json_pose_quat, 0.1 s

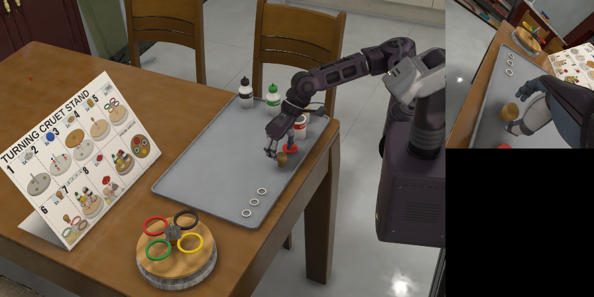R 380 -306 847, 0 1 -100, 66 75 1, 46, tips 12 10 104, 20 68 106, 6 69 105, -9 34 56, -18 33 50. Base. Camera 196 894 1901, 22 -73 -65, -97 -21 -9
{"arm": {"position": [0.380, -0.306, 0.847], "rotation": [0.002, -0.355, -0.935, -0.005], "gripper": 0.046, "thumb": [0.012, 0.010, 0.104], "index": [0.020, 0.068, 0.106], "middle": [0.006, 0.069, 0.105], "ring": [-0.009, 0.034, 0.056], "little": [-0.018, 0.033, 0.050]}, "base": [0.000, 0.000, 0.000]}

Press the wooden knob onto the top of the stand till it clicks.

{"arm": {"position": [0.380, -0.307, 0.831], "rotation": [-0.001, -0.352, -0.936, -0.003], "index": [0.020, 0.069, 0.106], "ring": [-0.009, 0.034, 0.055], "little": [-0.017, 0.033, 0.050]}}
